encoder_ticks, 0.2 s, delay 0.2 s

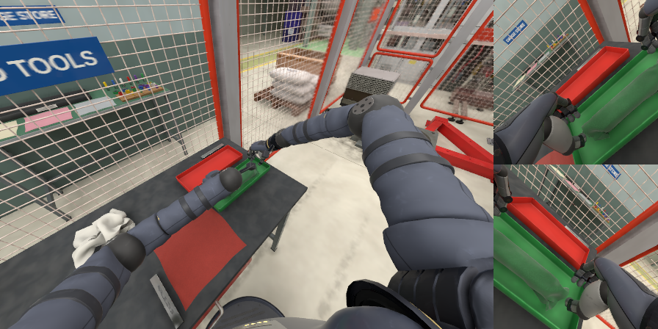R joints 100 27 -148 67 3 12 111, 685 -216 915, 8 4 -100, 79 60 9, 30, tips 15 24 124, 21 69 125, 4 69 125, -13 70 122, -27 72 109. L joints 49 4 -68 86 4 -101 85, 562 -17 917, 8 4 -100, -91 -41 -9, 30, tips 15 -24 124, 21 -69 125, 4 -70 126, -13 -70 122, -27 -72 109. Torso joints 765. Base. Head -15 45. Camera 129 -21 1479, 68 -18 -71, -26 -97 0
3184,2357,366,2812,2084,2190,3314,30,15,24,124,21,69,125,4,69,125,-13,70,122,-27,72,109,2608,2092,1270,3028,2094,896,3020,30,15,-24,124,21,-69,125,4,-70,126,-13,-70,122,-27,-72,109,765,0,0,2048,1878,2560

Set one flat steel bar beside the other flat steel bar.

3209,2367,367,2825,2029,2202,3369,30,15,24,125,21,69,125,4,70,125,-13,70,122,-27,72,109,2614,2099,1281,3062,2101,865,3008,30,15,-24,124,21,-69,125,4,-70,126,-13,-70,122,-27,-72,109,765,0,0,2048,1879,2561
